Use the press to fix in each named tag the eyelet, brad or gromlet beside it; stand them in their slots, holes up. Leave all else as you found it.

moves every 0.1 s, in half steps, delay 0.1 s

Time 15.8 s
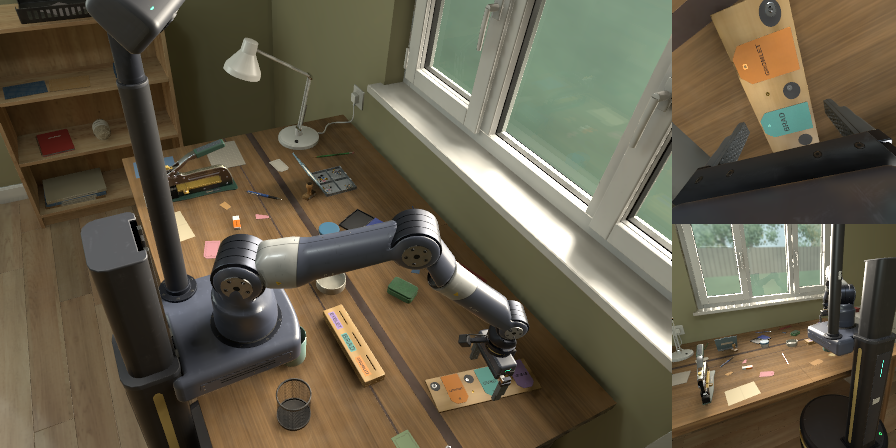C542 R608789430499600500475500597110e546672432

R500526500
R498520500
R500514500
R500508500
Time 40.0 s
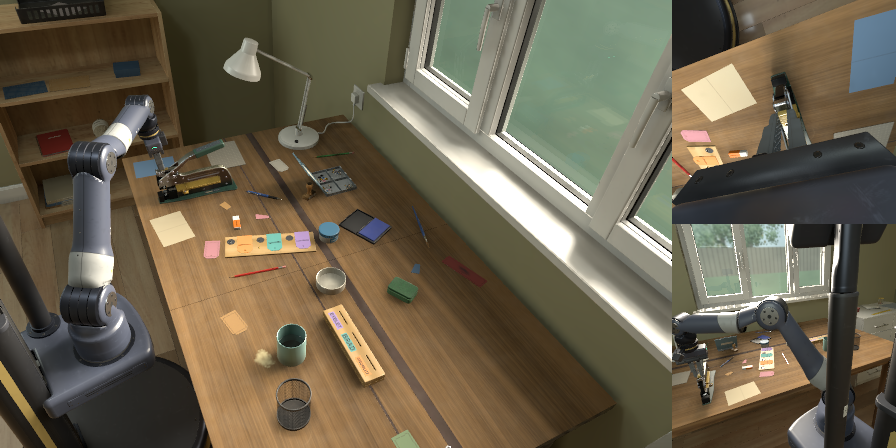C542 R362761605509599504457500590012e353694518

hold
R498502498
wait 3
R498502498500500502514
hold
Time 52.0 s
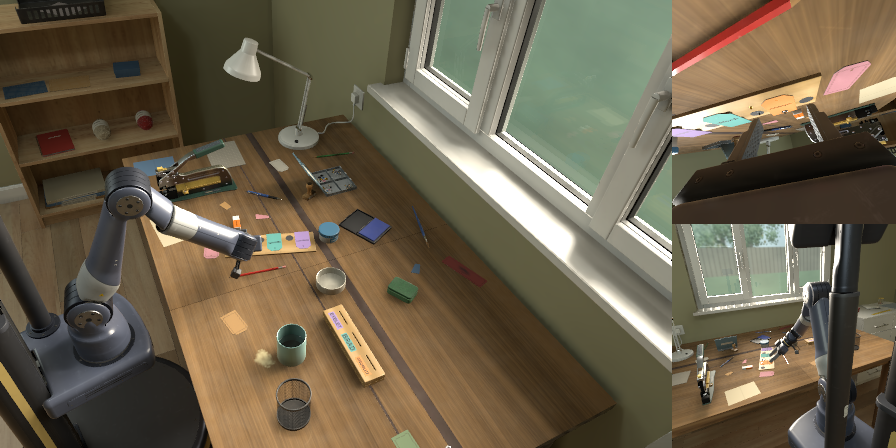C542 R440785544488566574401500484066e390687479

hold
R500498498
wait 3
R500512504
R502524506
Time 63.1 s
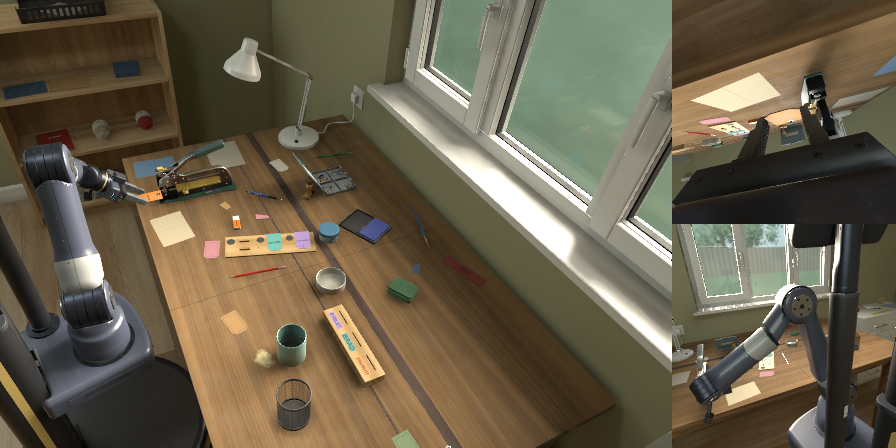C542 R350776585568566532457500590047e336687503

R444520546
R448518544500500502500
R469512531498500506500
R489504520495500512500
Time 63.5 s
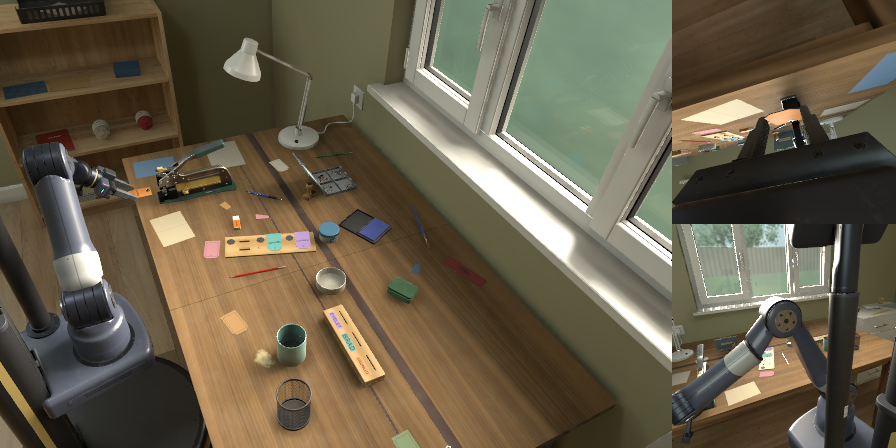C542 R339780594566568531457500590047e330693512

R504498508495500512500
R508496504495500512500
R508496502495500512500
R508496502495500512500
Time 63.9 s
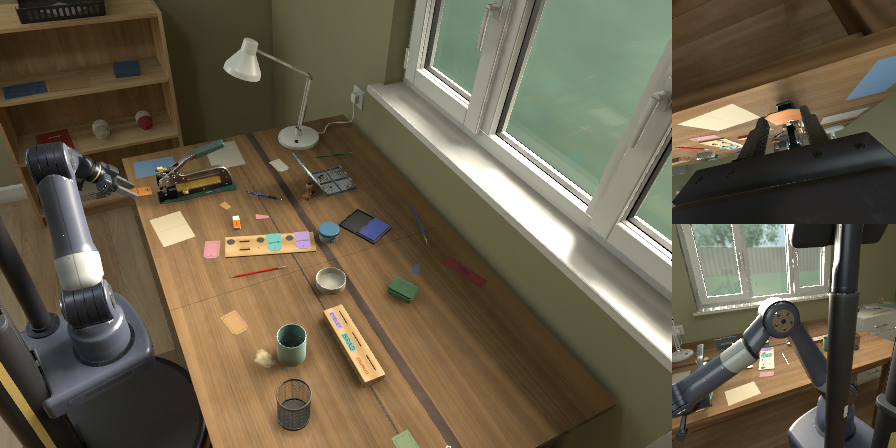C542 R340780595560575528457500590047e332692511

R510496502496500510500
R510496502496500510500
R508498500496500508500
R506498500498500506500
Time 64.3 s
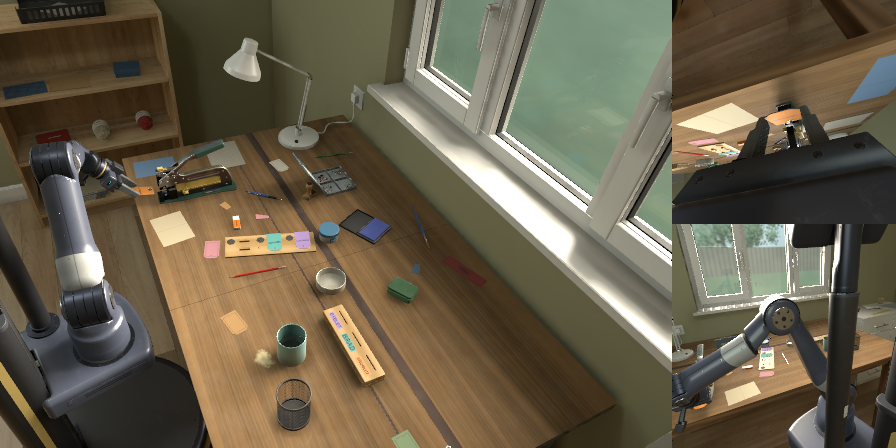C542 R342779596555579526457500590047e335691511

R504498500498500504500
hold
R502500498500500502500
hold
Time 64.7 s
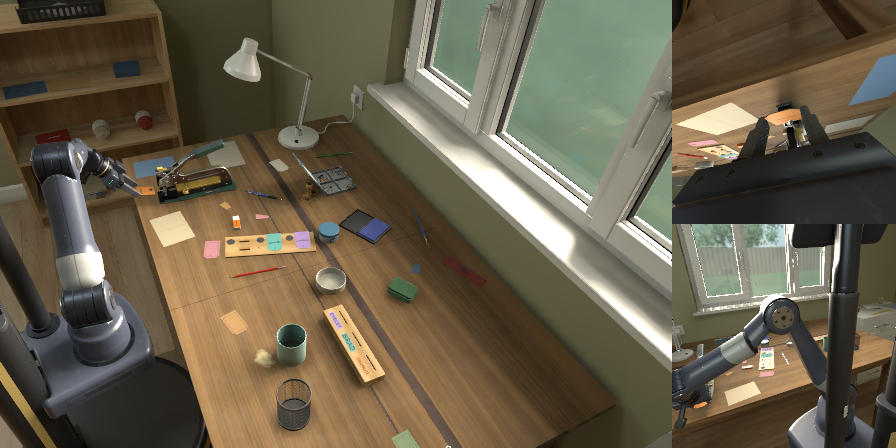C542 R342779596554580525457500590047e335691511

hold
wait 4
R516502501498498500500
R530506501
R536506504498498504500
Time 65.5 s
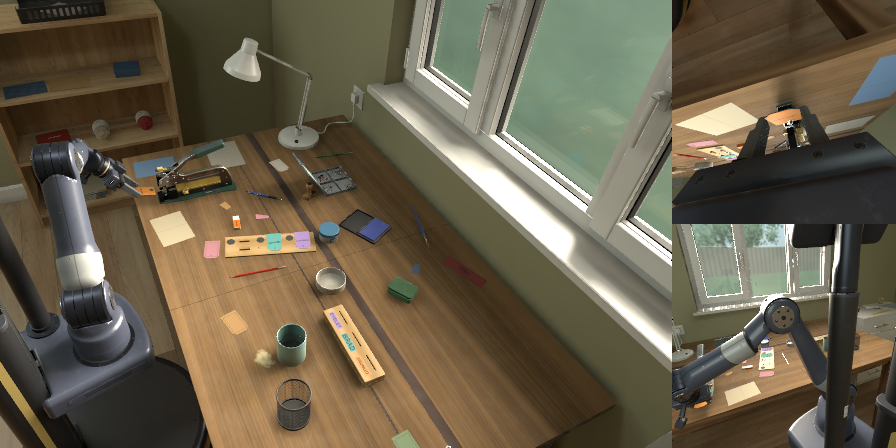C542 R345780597553581525457501590047e337691511

R530502505498498506500
R524500505496498506500
R516498505498498506500
R508498500498500506500
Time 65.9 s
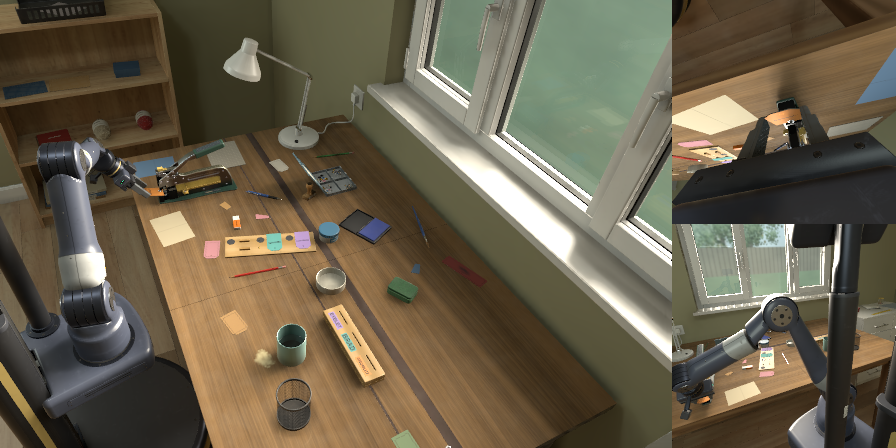C542 R350780598550583524455501589047e340691512

R504498498498500506500
R502500500498500506500
R500500500498500506500
R500498498496500506500
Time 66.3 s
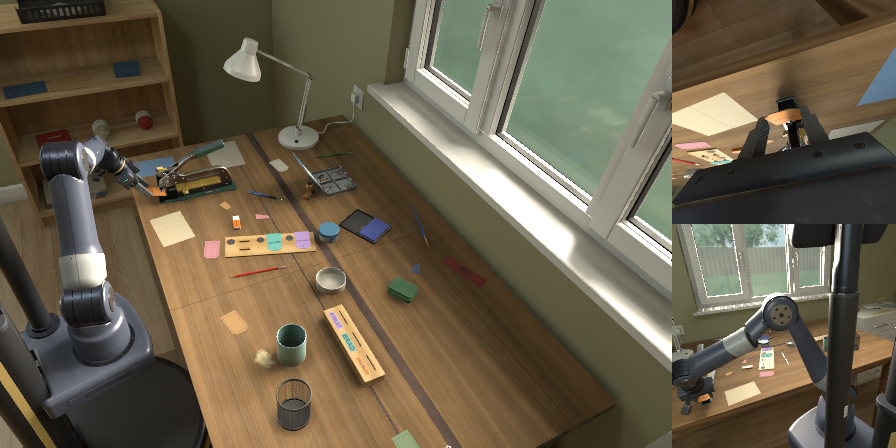C542 R351780598546586522455500589047e341691512

R502498498496500508500
R502498498496500508500
R502498498498500508500
R502500498498500506500
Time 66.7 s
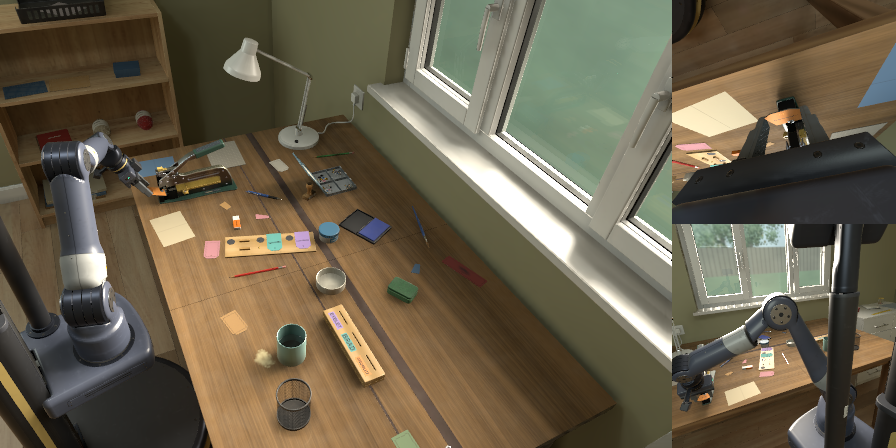C542 R351779598541589520455500589047e342690511

R502500500498500504500
R502500500498502504500
hold
R500502498498500502500
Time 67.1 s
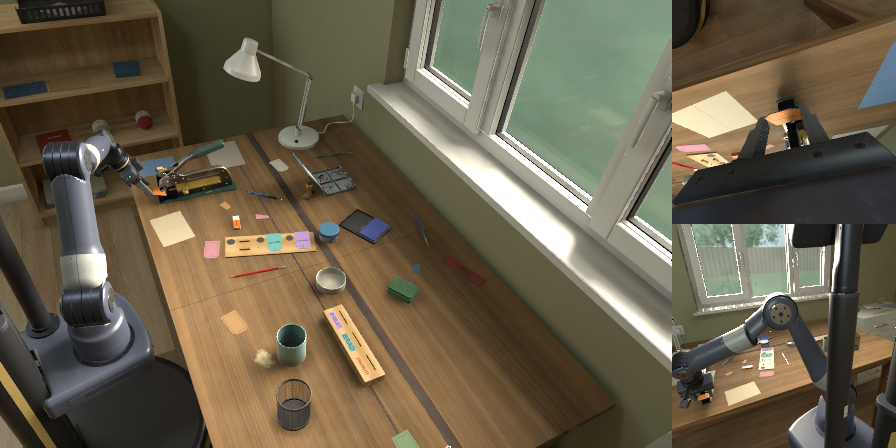C542 R351779599540590519456500590047e343690512

hold
hold
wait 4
R502500498498500504500
R502500498498500506500
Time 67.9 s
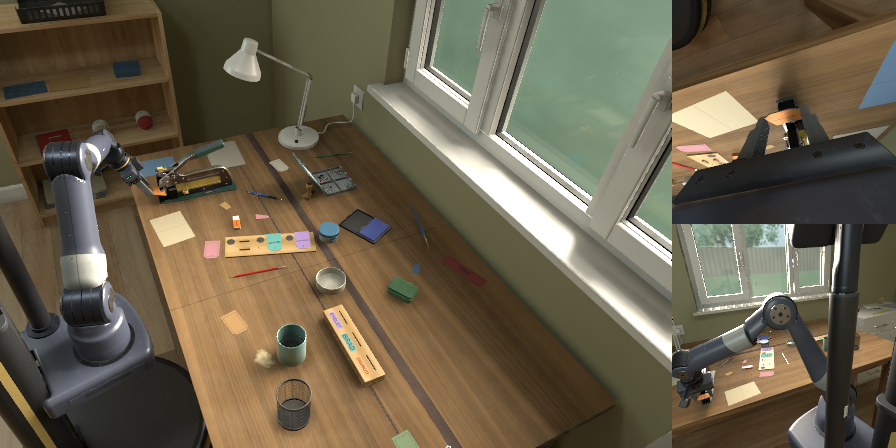C542 R351779599539590519456501590047e343691512

R502500498498500506500
R502500498496500506500
R502498498496500508500
R502500498498500508500
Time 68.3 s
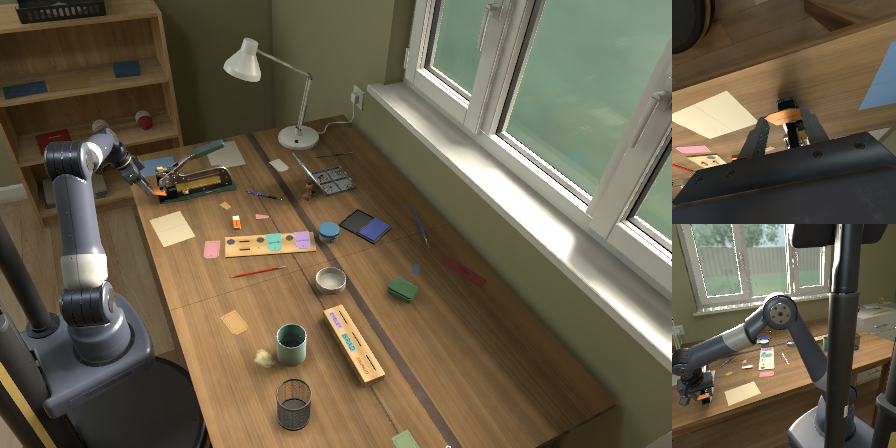C542 R351779599536592517455501589047e344690512

R502500498498500506500
R502500498496500506500
R502500498
R502500498498500504500
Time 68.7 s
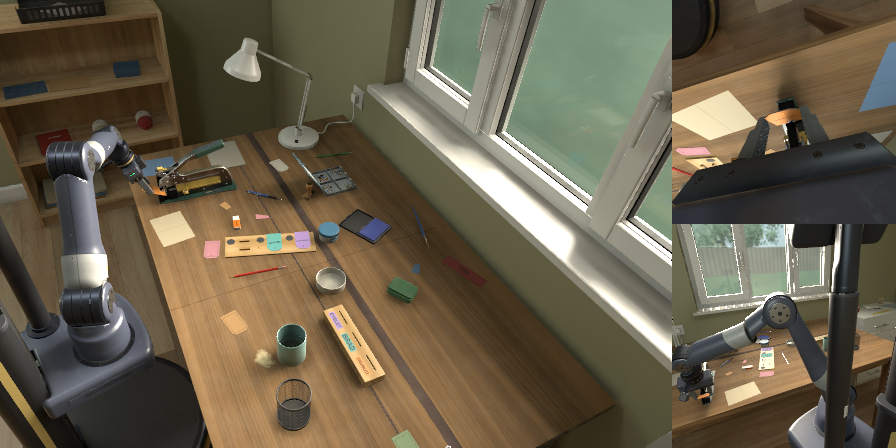C542 R352778599532594516455500589047e345691512

R502500498498500504500
hold
R502502498498500502500
hold
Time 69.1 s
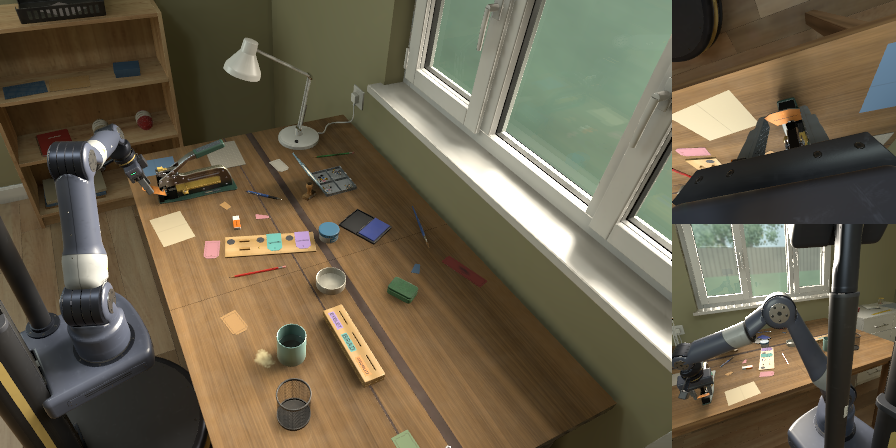C542 R352778599530594515455500589047e345691512

R502500498498500504500
hold
hold
R502502498498500502500
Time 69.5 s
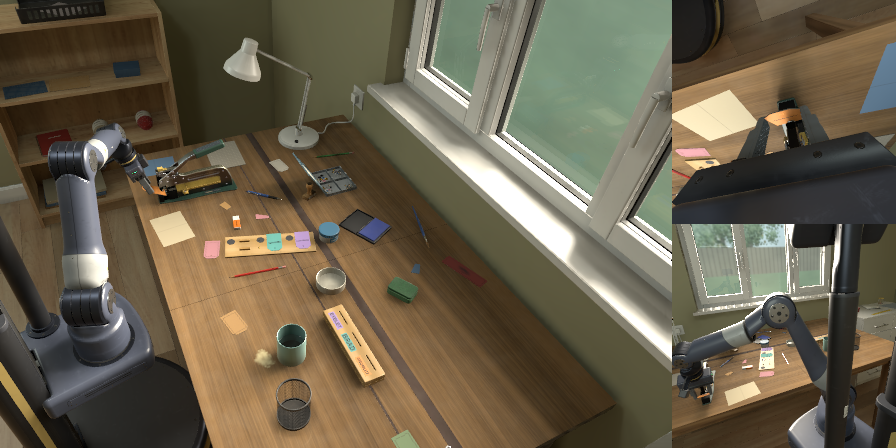C542 R352778599528595514455500589047e346691512

R502500498498500504500
hold
R502502498498502502500
R502502498498502502500
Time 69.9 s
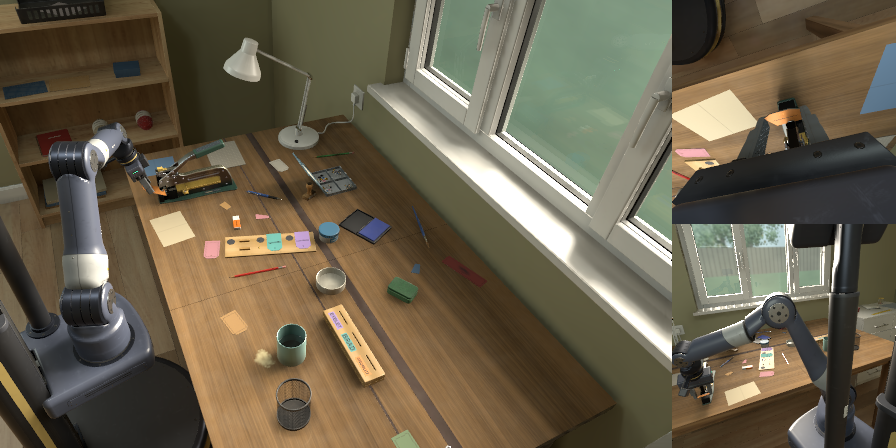C542 R352777599527595513455500589047e346691513

R502500498498500504500
hold
hold
R502502498498500502500
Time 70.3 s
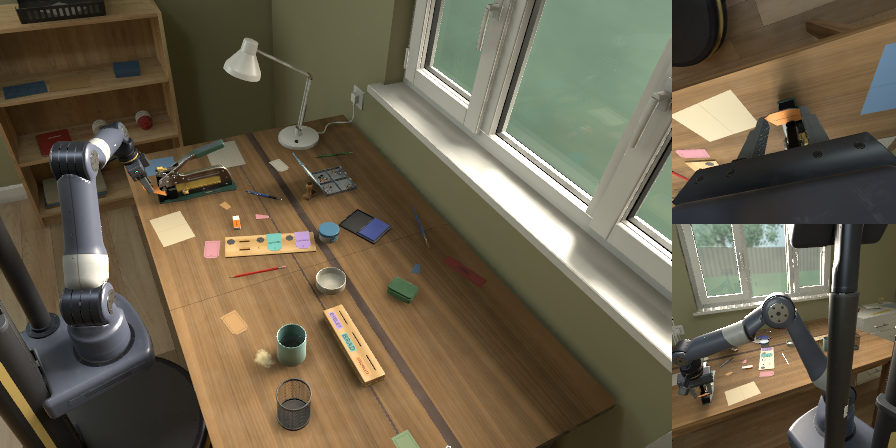C542 R352777599525596513455500589047e346691513

R502500498498500504500
hold
R502502498498502502500
R502502498498500502500
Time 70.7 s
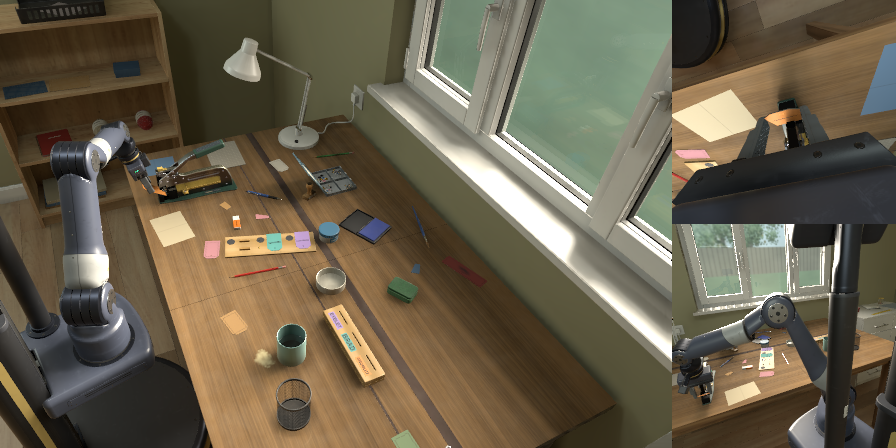C542 R352777599524596512455500589047e347691513

R502502498498500502500
R502502498
hold
R502502498500500502500
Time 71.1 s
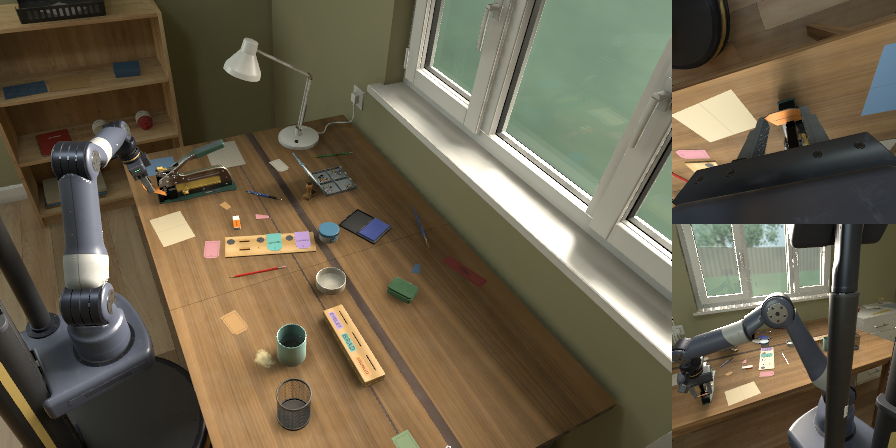C542 R352777599523597511455500589047e347691513

hold
hold
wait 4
R500502498
R498502496
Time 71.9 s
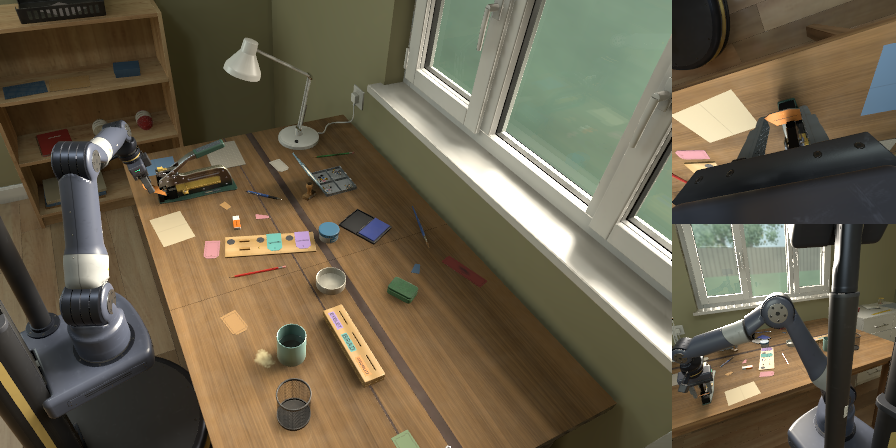C542 R352777599522597511455500589047e347691513

R494502494
R492502494
R494500496
R494500496500500498500
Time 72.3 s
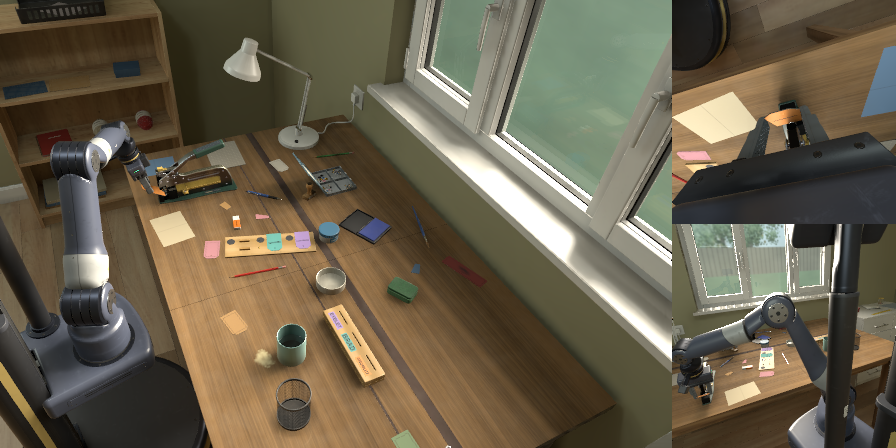C542 R351777598523597511455500589047e347691513

R494500494502500496500
R492502494504500492500
R494500496504500490500
R494502496507500488500
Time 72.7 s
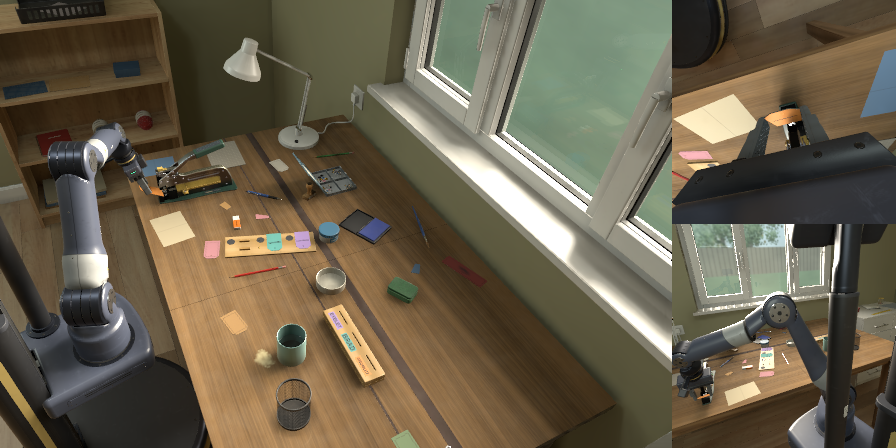C542 R350778598528595513455501589047e345690512

R494504498507500486500
R494504498507500484500
R494506498509500482500
R494506498511500482500
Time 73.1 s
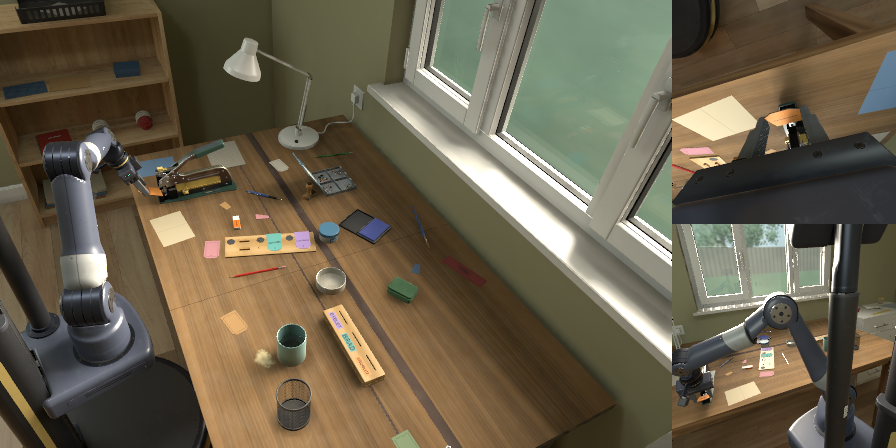C542 R348779597540590519455501589047e342690511

R494506498509500482500
R494506498509500482500
R494508498509500484500
R496506500507500486500
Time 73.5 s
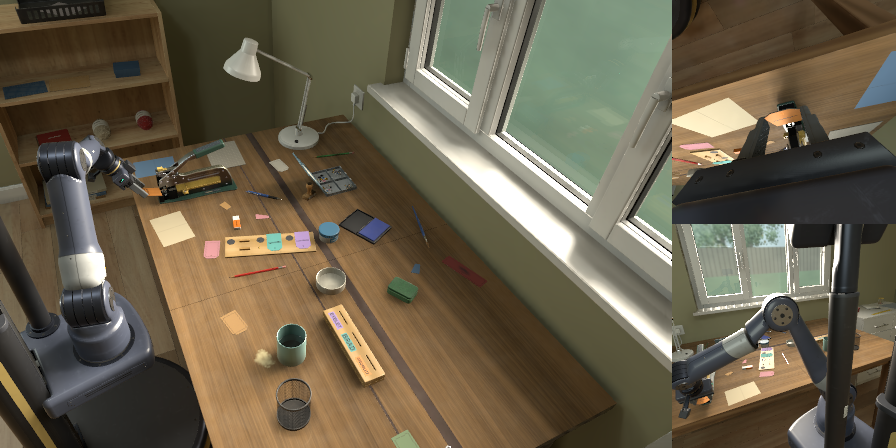C542 R347781597549584524455500589047e338691511

R498504500505500488500
hold
R500500498502500496500
hold
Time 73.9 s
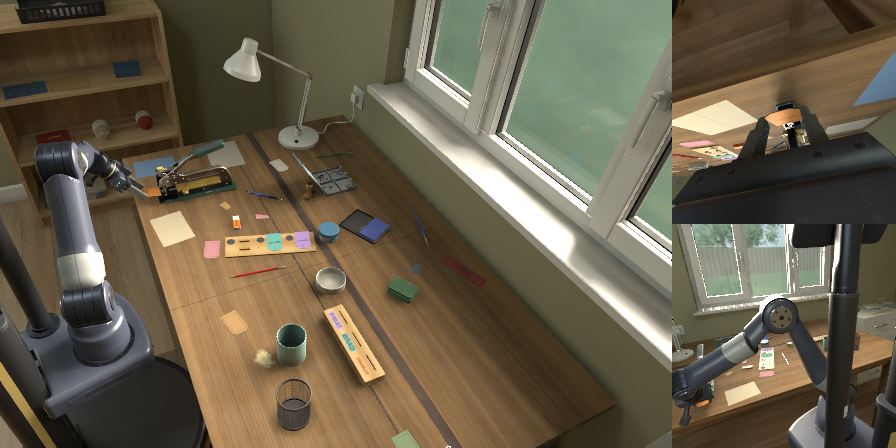C542 R347781597554580526455501590047e337692512

R500500498
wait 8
R500498498
hold
hold
R502498498
hold
hold
R508500502502500498500
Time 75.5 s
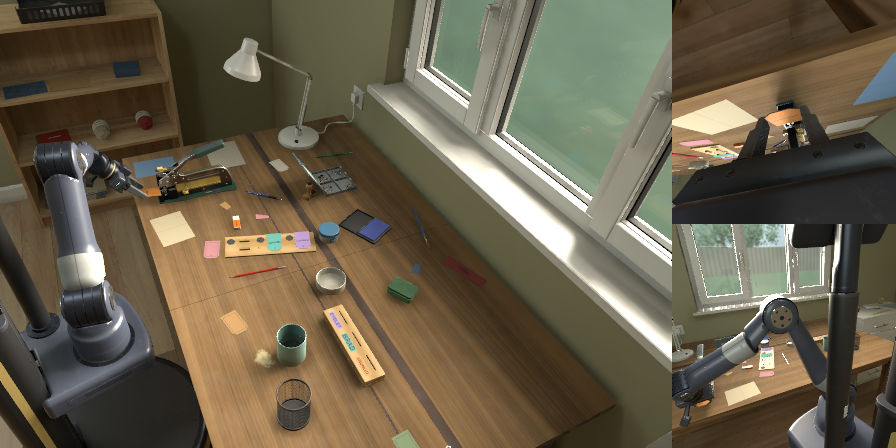C542 R347781597555580526455501590047e337691512

R514502505502500496500
R512502505502500496500
R508500502
hold
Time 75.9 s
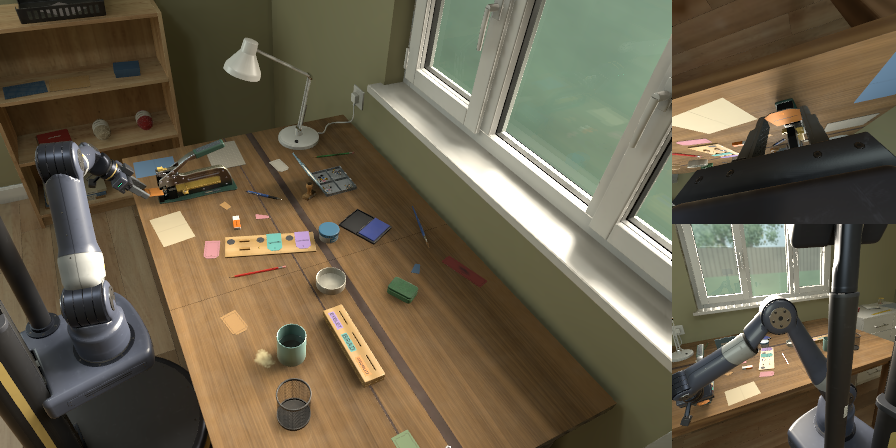C542 R349782598556578527456501590047e337692513

R504498500
R504498500
hold
hold
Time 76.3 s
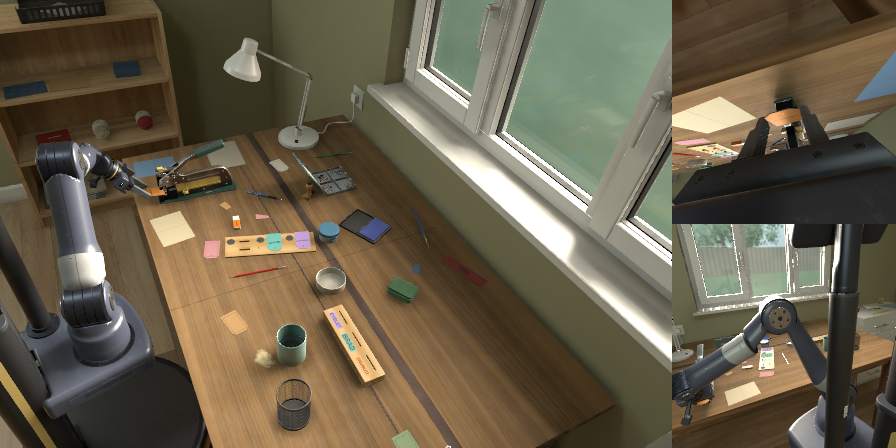C542 R349782598556578527456501590047e337692513

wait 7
R502500500
hold
R500498500500498500500
R500498500
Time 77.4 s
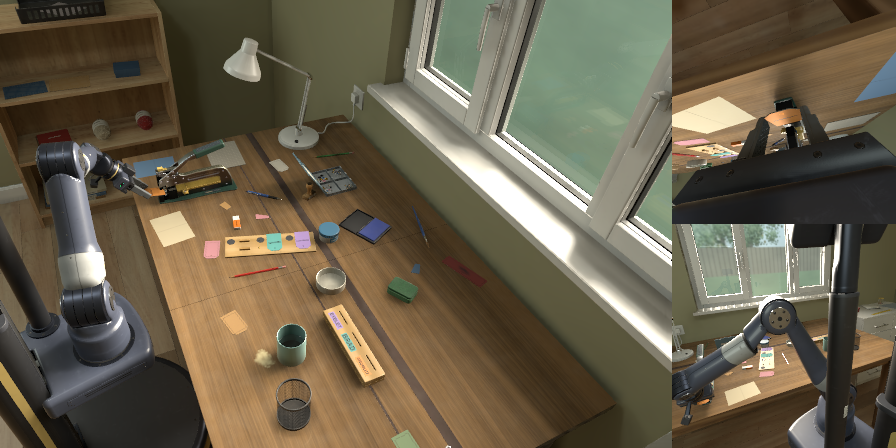C542 R349782599556578528455501589047e337692513

hold
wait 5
R498498498502502498500
R496498496502502494500
R498500496504500490500
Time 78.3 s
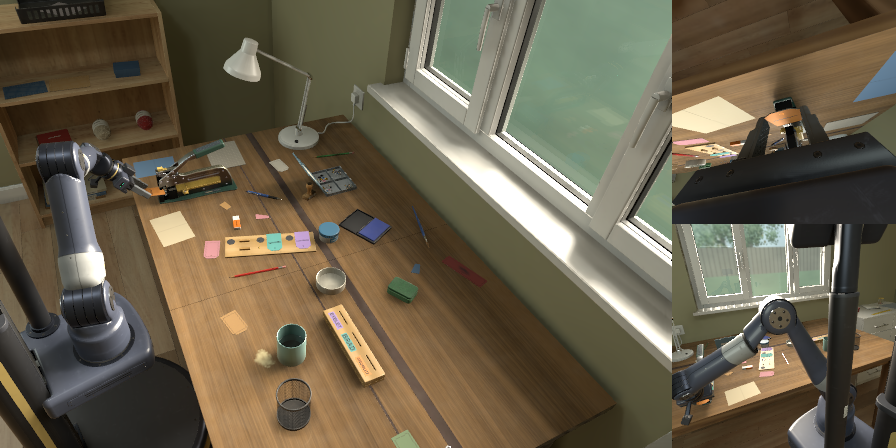C542 R349782599557577528455501590047e337692513

R502500498507500488500
R516500505507500488500
R533502513504500490500
R547502520502500492500
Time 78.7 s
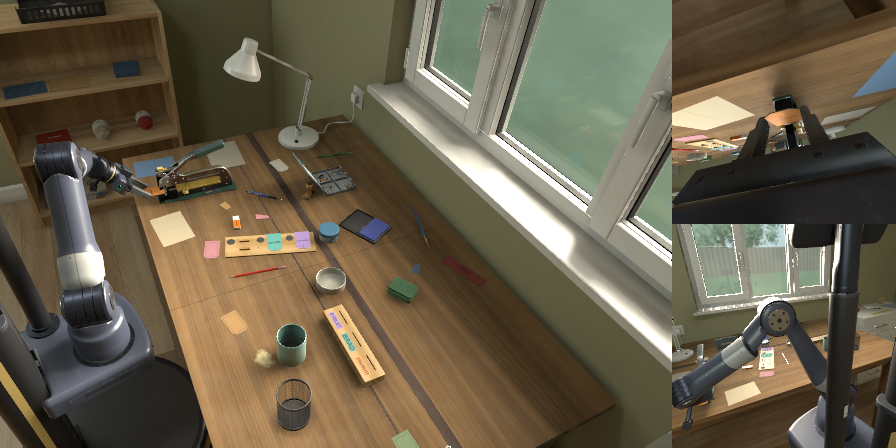C542 R352782600564570531456501590047e336693515

R553502524502500494500
R545500520
R533500513502500498500
R522500509
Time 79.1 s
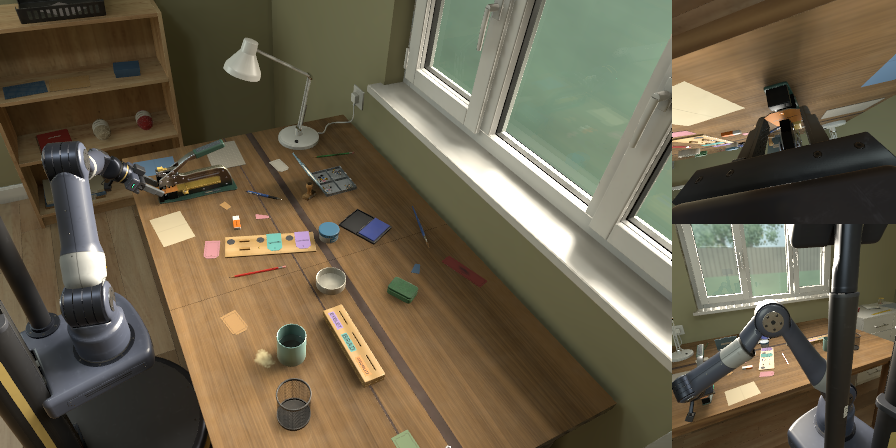C542 R361783604566568532456501590047e339695518

R512498505
R506498500
hold
hold
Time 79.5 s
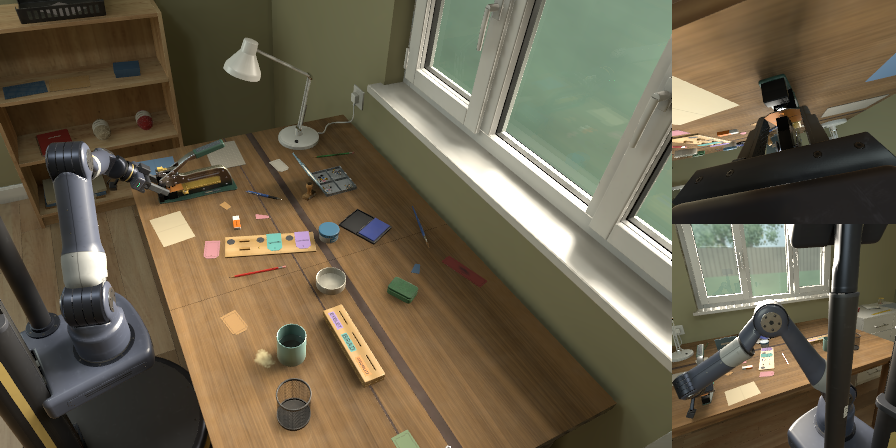C542 R364783605566568532456501590047e340695518

R500498500
hold
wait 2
R502498500
R504498500
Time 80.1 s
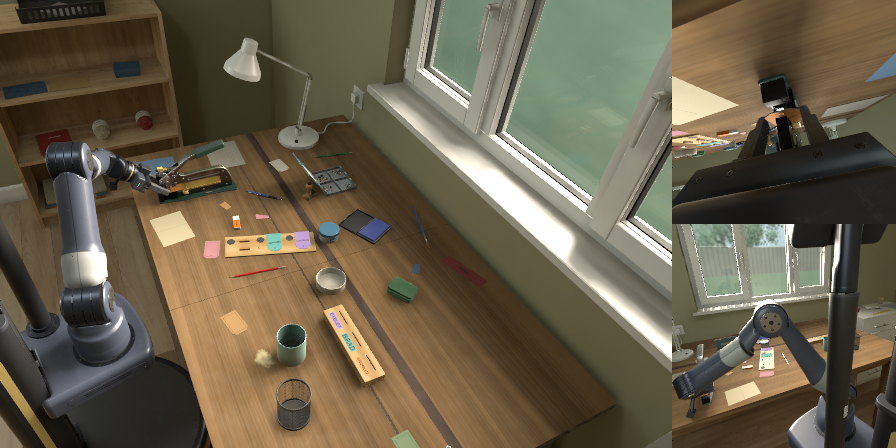C542 R364783606566568532456501590047e340695518

R506500500
R506500500
R506498502
R506498502
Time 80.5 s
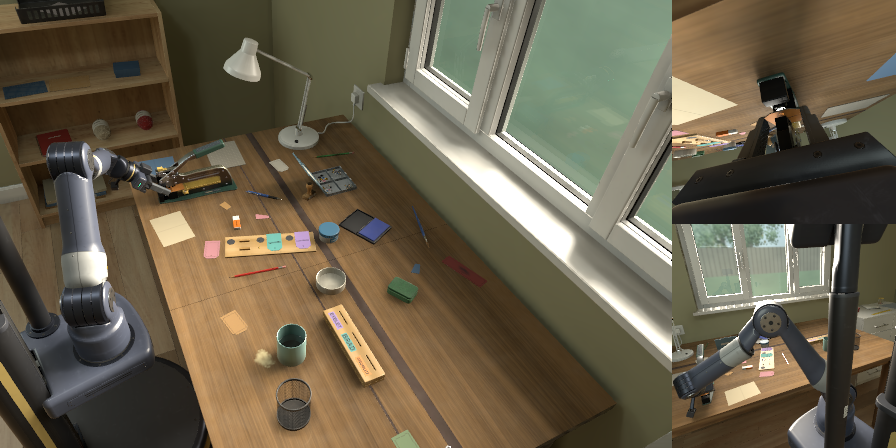C542 R365783606566568532456501590047e340695519

hold
R502498498
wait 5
R498498498
R496498496
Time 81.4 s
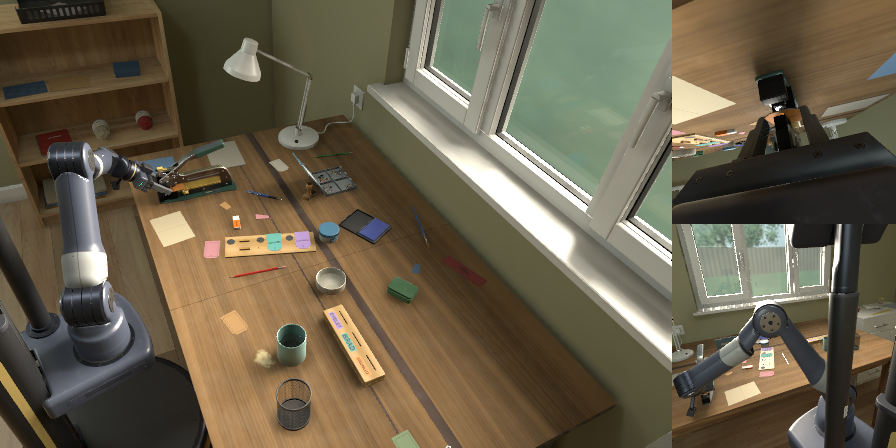C542 R365783607566568532456501590047e341695519

R494500496
R496500496
hold
R504498500
